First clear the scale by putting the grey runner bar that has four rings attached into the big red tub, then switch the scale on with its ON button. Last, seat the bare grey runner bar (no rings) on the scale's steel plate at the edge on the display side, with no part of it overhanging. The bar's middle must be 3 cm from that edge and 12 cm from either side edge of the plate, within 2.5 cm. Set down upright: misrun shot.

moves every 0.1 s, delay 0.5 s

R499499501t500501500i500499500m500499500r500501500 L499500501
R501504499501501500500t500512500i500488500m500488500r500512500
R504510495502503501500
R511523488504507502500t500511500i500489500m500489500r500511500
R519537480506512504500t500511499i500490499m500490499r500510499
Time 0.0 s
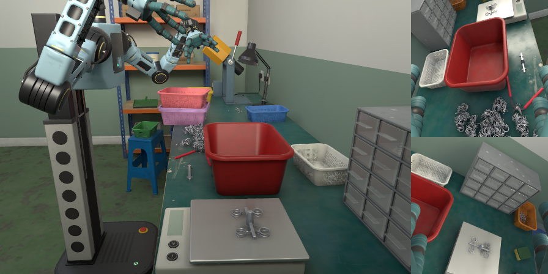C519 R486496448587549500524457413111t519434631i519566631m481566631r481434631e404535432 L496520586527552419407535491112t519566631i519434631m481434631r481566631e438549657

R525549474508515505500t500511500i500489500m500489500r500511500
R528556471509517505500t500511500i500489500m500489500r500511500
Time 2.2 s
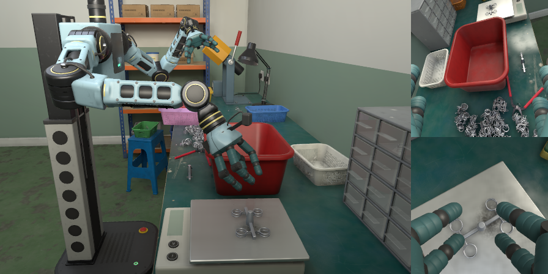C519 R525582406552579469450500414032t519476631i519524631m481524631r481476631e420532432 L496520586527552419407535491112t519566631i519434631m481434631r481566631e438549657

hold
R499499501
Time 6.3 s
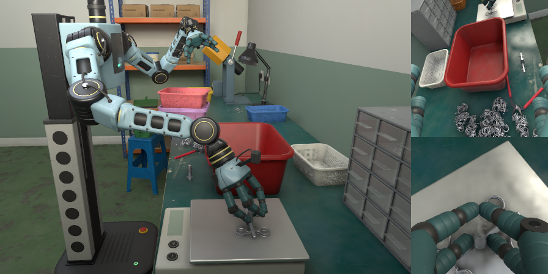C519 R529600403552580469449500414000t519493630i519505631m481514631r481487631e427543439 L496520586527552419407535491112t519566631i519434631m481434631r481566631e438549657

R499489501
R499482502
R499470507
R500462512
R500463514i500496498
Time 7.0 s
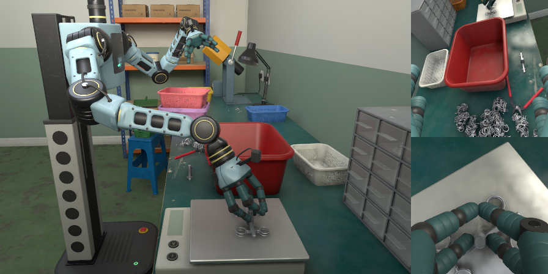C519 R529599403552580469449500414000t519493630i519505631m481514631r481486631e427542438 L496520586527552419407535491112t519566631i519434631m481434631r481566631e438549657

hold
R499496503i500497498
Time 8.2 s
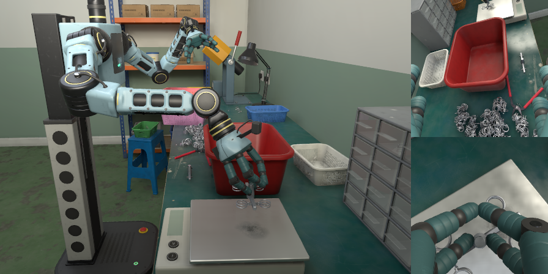C519 R530585410552580470450500414000t519492630i519506630m481514631r481486631e425536435 L496520586527552419407535491112t519566631i519434631m481434631r481566631e438549657

R510477568500487501500
R510478569501487501500
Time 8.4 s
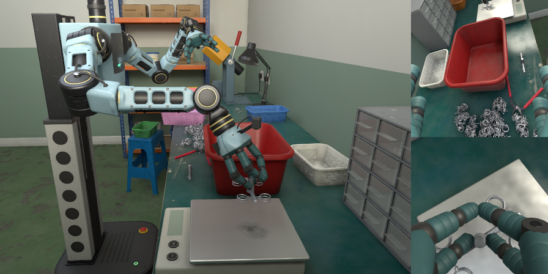C519 R531582417553580472453500412000t519492630i519506630m481514631r481486631e425537435 L496520586527552419407535491112t519566631i519434631m481434631r481566631e438549657

R510480569501487501500
R510483570501488501500
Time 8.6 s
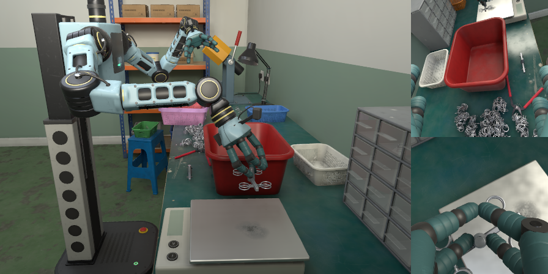C519 R532579427554580475458500409000t519492630i519506630m481514631r481486631e426537436 L496520586527552419407535491112t519566631i519434631m481434631r481566631e438549657

R511486571501488500500e528515522
R511490571501488500500e529516525
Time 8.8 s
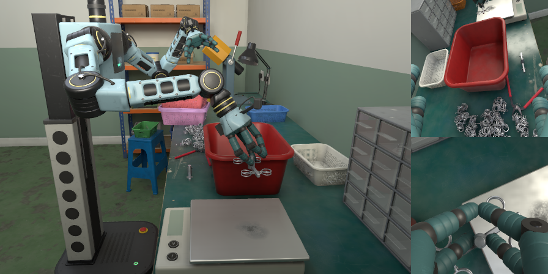C519 R534575438555580478464499407000t519492630i519506630m481514631r481486631e428538437 L496520586527552419407535491112t519566631i519434631m481434631r481566631e438549657

R510495571501487500500e529516528
R510505569500488500500
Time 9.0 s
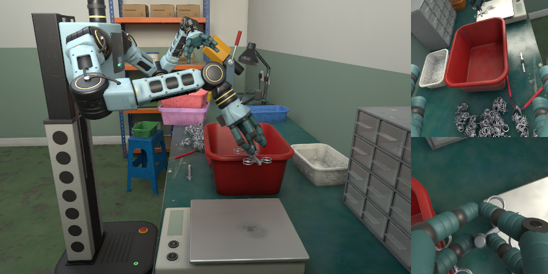C519 R536572449556581482471499404000t519493630i519506630m481514631r481486631e432539439 L496520586527552419407535491112t519566631i519434631m481434631r481566631e438549657

R509518564500489500500
R507536551
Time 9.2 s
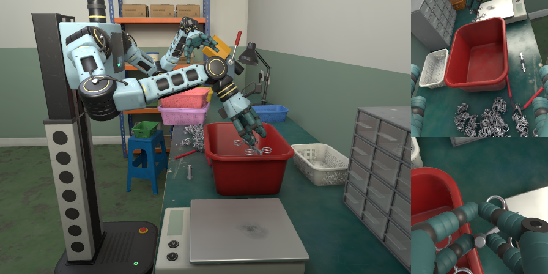C519 R538570460557581486477499403000t519493630i519506630m481514631r481486631e436542442 L496520586527552419407535491112t519566631i519434631m481434631r481566631e438549657

R504551536
R502562521
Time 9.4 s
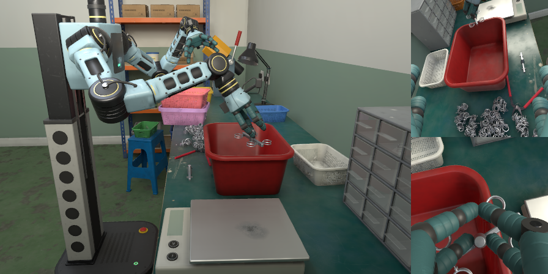C519 R540569472557581490484500401000t519492630i519506630m481514631r481486631e440544446 L496520586527552419407535491112t519566631i519434631m481434631r481566631e438549657

R500568510
R499570503
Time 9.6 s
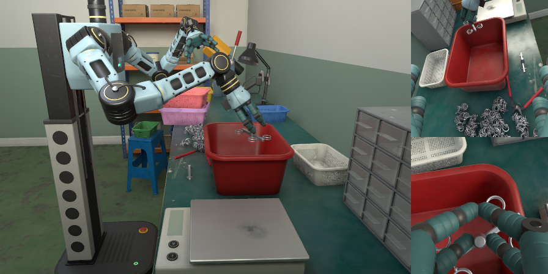C519 R541571482558581494490499400000t519492630i519506630m481514631r481486631e444547451 L496520586527552419407535491112t519566631i519434631m481434631r481566631e438549657

R498569500e491519514
R497560498e492517513
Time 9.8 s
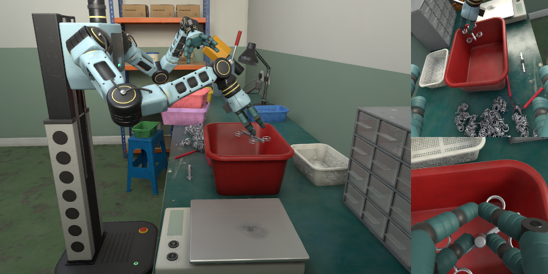C519 R542578490558581495493499400000t519492630i519506630m481514631r481486631e445550455 L496520586527552419407535491112t519566631i519434631m481434631r481566631e438549657

R497549499e494514512
R497535499
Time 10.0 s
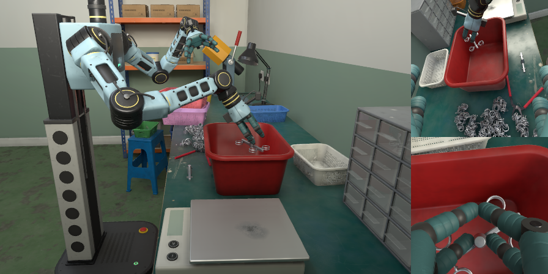C519 R543589492558581496493499400000t519492630i519506630m481514631r481486631e445553457 L496520586527552419407535491112t519566631i519434631m481434631r481566631e438549657

R498524498500500500500
R498514498t500497500i500502500m500499499r500501499
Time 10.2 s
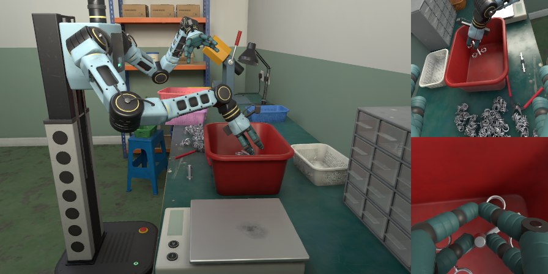C519 R543600492558581496493500400000t519493630i519506630m481514631r481486631e443555459 L496520586527552419407535491112t519566631i519434631m481434631r481566631e438549657

R499507499t500489501i500512501m500505500r500494500
Rt500484501i500518501m500509500r500490500
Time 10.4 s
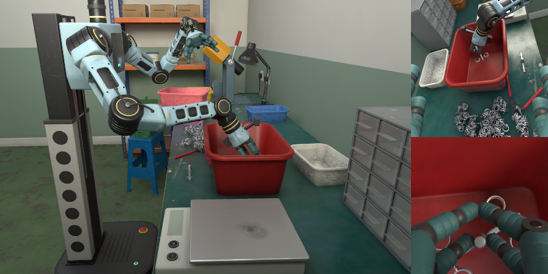C519 R543609492558581496494500400000t519493630i519506630m481514631r481486631e442558461 L496520586527552419407535491112t519566631i519434631m481434631r481566631e438549657

Rm500510500r500490500
Rt500492500i500510500m500507500
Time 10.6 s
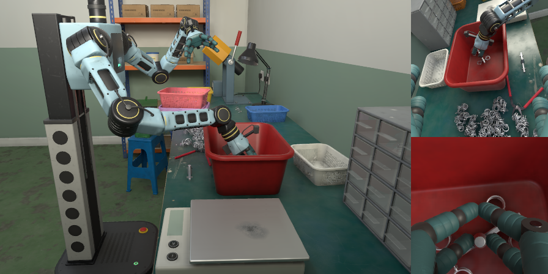C519 R543614492558581496494500400000t519493630i519506630m481514631r481486631e442559462 L496520586527552419407535491112t519566631i519434631m481434631r481566631e438549657

Rt500498500m500503500r500497500
hold
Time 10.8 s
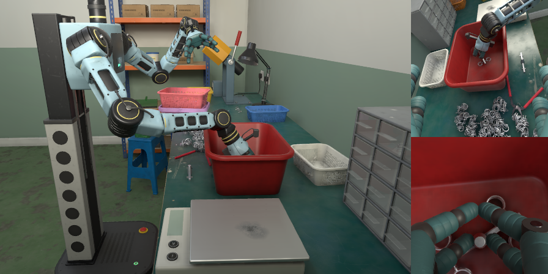C519 R543615492558581496494500400003t519489630i519508630m481515631r481486631e442559462 L496520586527552419407535491112t519566631i519434631m481434631r481566631e438549657

hold
hold
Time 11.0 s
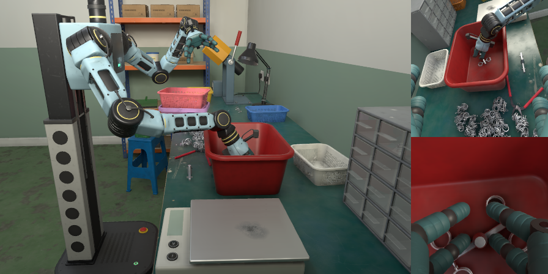C519 R543616492558581496494500400025t519478631i519520631m481521631r481479631e442560463 L496520586527552419407535491112t519566631i519434631m481434631r481566631e438549657

hold
R499500499
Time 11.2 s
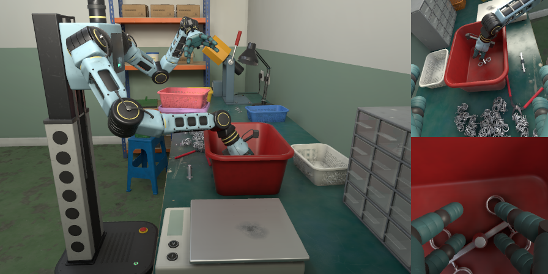C519 R543616492558581496494500400031t519476631i519524631m481524631r481476631e442560463 L496520586527552419407535491112t519566631i519434631m481434631r481566631e438549657

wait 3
R499490500
R499480500
R499461500
R499446500t500505500i500495500m500495500r500505500
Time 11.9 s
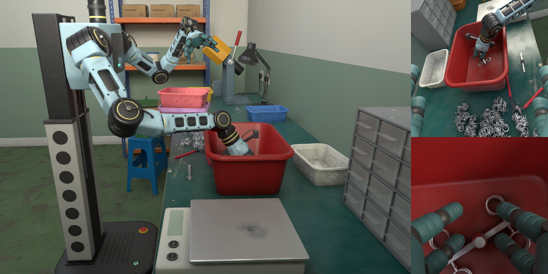C519 R543616492558581496494500400031t519476631i519524631m481524631r481476631e442560463 L496520586527552419407535491112t519566631i519434631m481434631r481566631e438549657

R499435499500503500500
R499429499500506501500t500505500i500495500m500495500r500505500
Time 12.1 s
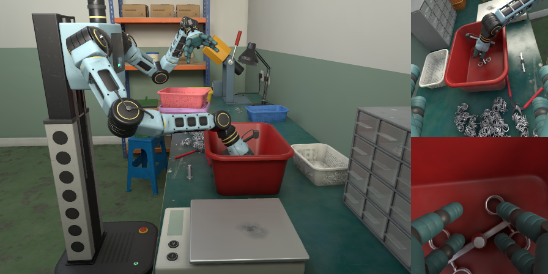C519 R543615492558582496494500400031t519476631i519524631m481524631r481476631e442559462 L496520586527552419407535491112t519566631i519434631m481434631r481566631e438549657

R499427498501510501500t500505500i500495500m500495500r500505500e516485499
R497427495501514501500t500505500i500495500m500495500r500505500e517486503
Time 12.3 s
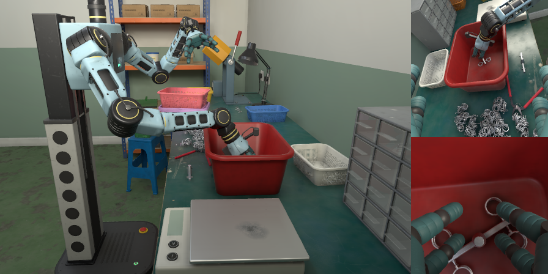C519 R543611492558581496494500400031t519476631i519524631m481524631r481476631e442558461 L496520586527552419407535491112t519566631i519434631m481434631r481566631e438549657

R489437482501517501500t500505500i500495500m500495500r500505500
R480449467501519502500t500505500i500495500m500495500r500505500
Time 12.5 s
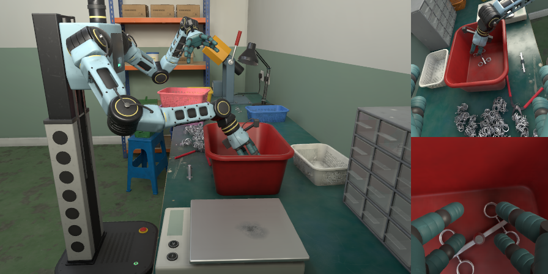C519 R543601492558581496493500400025t519480631i519521631m481521631r481479631e443556458 L496520586527552419407535491112t519566631i519434631m481434631r481566631e438549657

R471469451501519502500t500505500i500495500m500495500r500505500
R466487442501519502500t500505500i500495500m500495500r500505500
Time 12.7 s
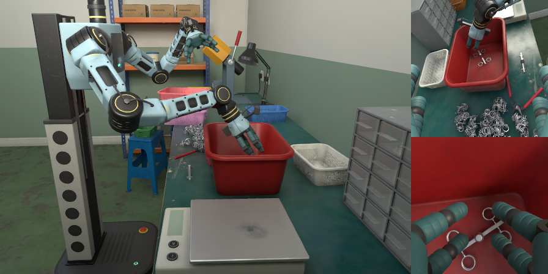C519 R543589491558581493488500401020t519482631i519519631m481519631r481481631e445553457 L496520586527552419407535491112t519566631i519434631m481434631r481566631e438549657

R463502437501519502500t500505500i500495500m500495500r500505500
R463510436501519502500t500506500i500495500m500495500r500505500e462492470
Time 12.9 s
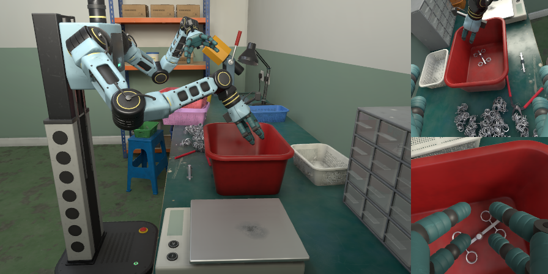C519 R542578490557582489480501402014t519486631i519516631m481515631r481484631e447551457 L496520586527552419407535491112t519566631i519434631m481434631r481566631e438549657

R464515436500519502500i500495500m500495500r500505500
R465519436500519502500t500501500i500499500m500499500r500501500
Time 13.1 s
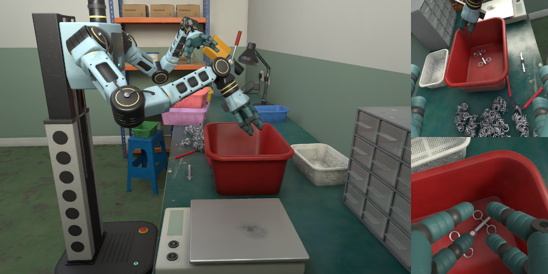C519 R538572483554582484470501405008t519489631i519513631m481513631r481487631e445549454 L496520587527552419407535491112t519566631i519434631m481434631r481566631e438549657

R465522436500519501500t500505497i500493497m500494497r500506497
R466524436500519501500t500505498i500493497m500494498r500506498
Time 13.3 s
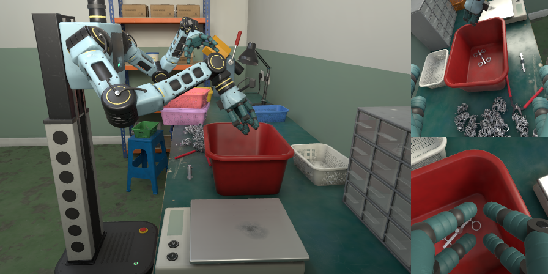C519 R532571473552583479460502408002t519492631i519510631m481510631r481490631e440547448 L496520586527552419407535491112t519566631i519434631m481434631r481566631e438549657

R466525437501519501500r500506498e467484483
R466525438501519502500e471487488
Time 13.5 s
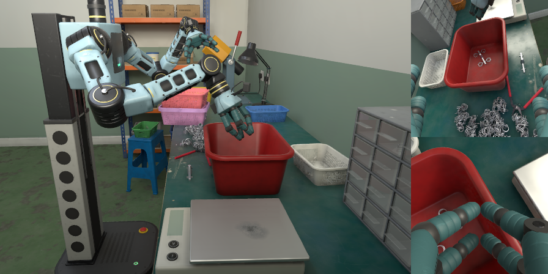C519 R527574462549583475451502413000t519494632i519508631m481507631r481492631e433546443 L496520586527552419407535491112t519566631i519434631m481434631r481566631e438549657

R466525439501519502500m500495498e474490491
R466524439500519502500e476493494
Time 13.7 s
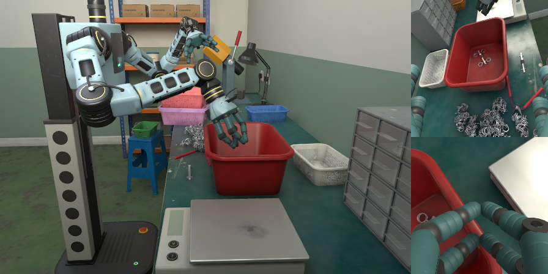C519 R521577452545584470442502418000t519495631i519508631m481507631r481493631e427543439 L496520586527552419407535491112t519566631i519434631m481434631r481566631e438549657

R465525439500519502500e478498497
R463524439500519502500i500494498r500505498
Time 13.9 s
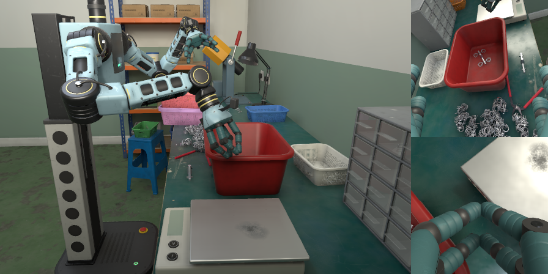C519 R516581441542584466434502425000t519495631i519508631m481506631r481494631e421540436 L496520586527552419407535491112t519566631i519434631m481434631r481566631e438549657

R461524439500519501500t500503499m500496498
R459522441500519501500t500503499
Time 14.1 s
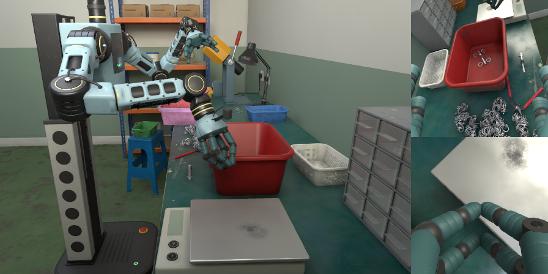C519 R511586431537585463427502432000t519495631i519508631m481506631r481494631e416538434 L496520586527552419407535491112t519566631i519434631m481434631r481566631e438549657

R458521443500519501500
R458519446500518502500t500503498i500495498r500504498
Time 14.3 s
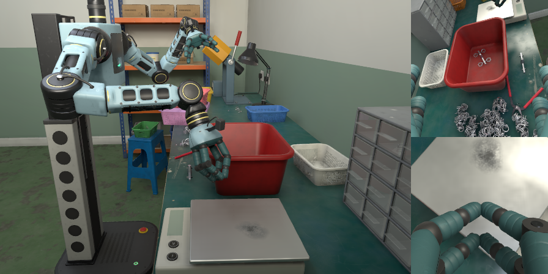C519 R506590421532586460420502440000t519495631i519508631m481506631r481494631e412537433 L496520586527552419407535491112t519566631i519434631m481434631r481566631e438549657

R463515456500515502500
R472511468500512501500i500495497
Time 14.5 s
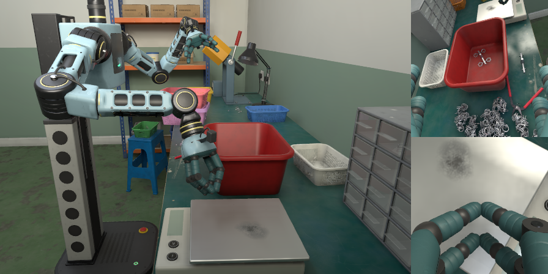C519 R500594411528586457414502448000t519495631i519508631m481506631r481494631e409538433 L496520586527552419407535491112t519566631i519434631m481434631r481566631e438549657

R482506482
hold
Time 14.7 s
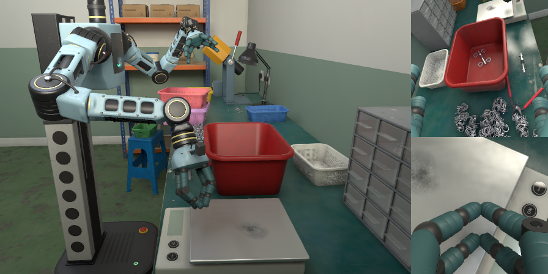C519 R494597402523586455409502458000t519495632i519508631m481506631r481494631e405539434 L496520586527552419407535491112t519566631i519434631m481434631r481566631e438549657

Rt500502499
R498500500
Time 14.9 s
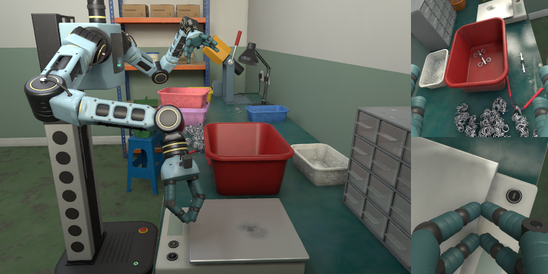C519 R487600393518587453406501466000t519495631i519508631m481506631r481494631e404539434 L496520586527552419407535491112t519566631i519434631m481434631r481566631e438549657

Ri500496498
hold
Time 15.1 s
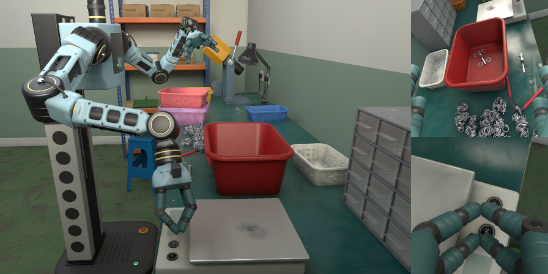C519 R484602389515587453404501471000t519495631i519508631m481506631r481494631e403540434 L496520586527552419407535491112t519566631i519434631m481434631r481566631e438549657

hold
hold
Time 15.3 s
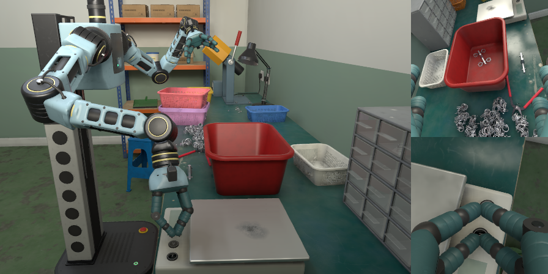C519 R483602389515587453404501472000t519495631i519508631m481506631r481494631e402540434 L496520586527552419407535491112t519566631i519434631m481434631r481566631e438549657

hold
R499498502
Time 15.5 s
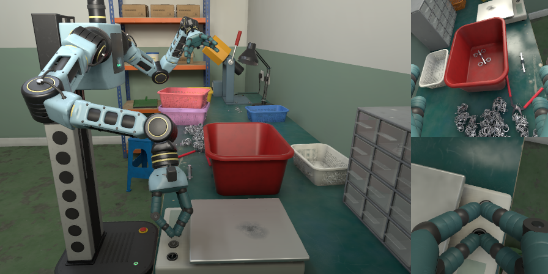C519 R483602389514587452404500472000t519495631i519508631m481506631r481494631e402540434 L496520586527552419407535491112t519566631i519434631m481434631r481566631e438549657

Rm500497498
hold
R499499501
Rr500503498
hold
R499504501
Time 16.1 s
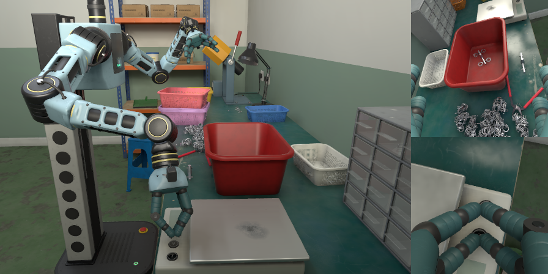C519 R483602389514587452404500472000t519495631i519508631m481506631r481494631e402540434 L496520586527552419407535491112t519566631i519434631m481434631r481566631e438549657

R499512501499501500500
R498517501t500502499
R499517501
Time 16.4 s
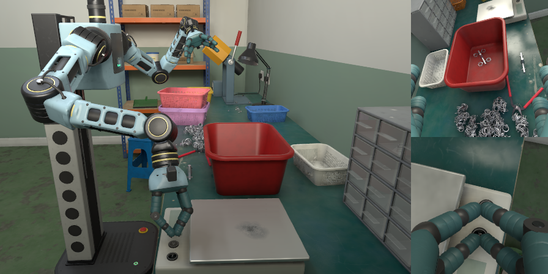C519 R483602389514587452404500472000t519495631i519508631m481507631r481494631e402540434 L496520586527552419407535491112t519566631i519434631m481434631r481566631e438549657

R499512501
hold
hold
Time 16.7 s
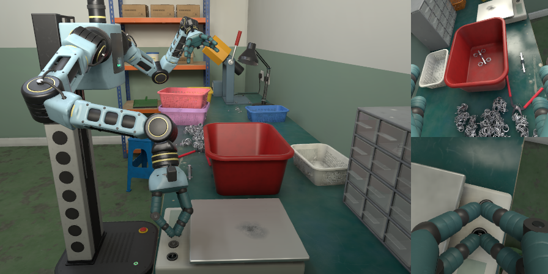C519 R483603389514587452404500472000t519495631i519508631m481507630r481493630e403540434 L496520586527552419407535491112t519566631i519434631m481434631r481566631e438549657

Rt500501499
hold
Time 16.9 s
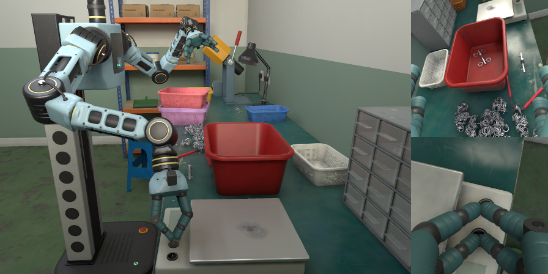C519 R483606389514586452404500473000t519495631i519508631m481507630r481493630e403541435 L496520586527552419407535491112t519566631i519434631m481434631r481566631e438549657

hold
R499493502t500502499i500497499
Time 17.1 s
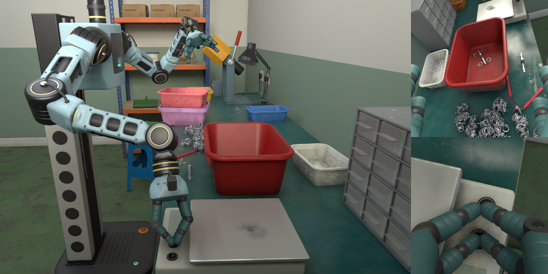C519 R483608389514586452404500473000t519495631i519508631m481507630r481494630e404542435 L496520586527552419407535491112t519566631i519434631m481434631r481566631e438549657

R499484505500499501500
R499477520500495501500e488497500
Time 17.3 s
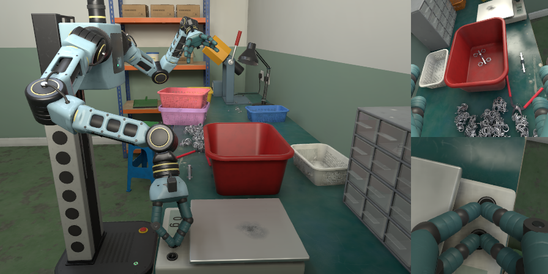C519 R483608389514586452404500473000t519494631i519507630m481507630r481494630e404542435 L496520586527552419407535491112t519566631i519434631m481434631r481566631e438549657

R499474537500490500500
R499479554500486500500t500496500i500502500m500502500r500497500
R499486564500483499500t500486501i500512501m500513501r500487501
R499493570500481500500t500480501i500519501m500519501r500481501
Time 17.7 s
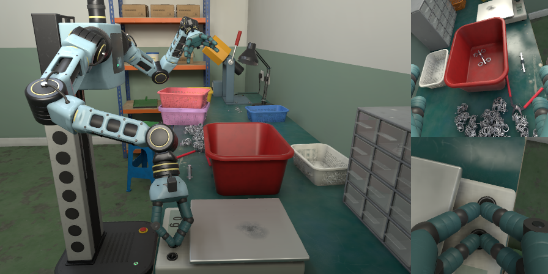C519 R483607389514586452404500473000t519494630i519507630m481507630r481494630e403541435 L496520586527552419407535491112t519566631i519434631m481434631r481566631e438549657

R500497573500480499500
R500499574500479500500i500510500
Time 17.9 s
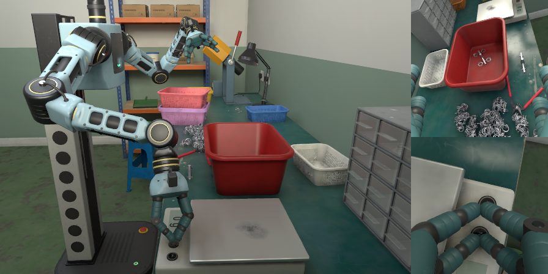C519 R483604392515587452405500470000t519494630i519508631m481507630r481494630e401541435 L496520586527552419407535491112t519566631i519434631m481434631r481566631e438549657

R500499574500479499500r500496500
R500499574500479499500m500501500
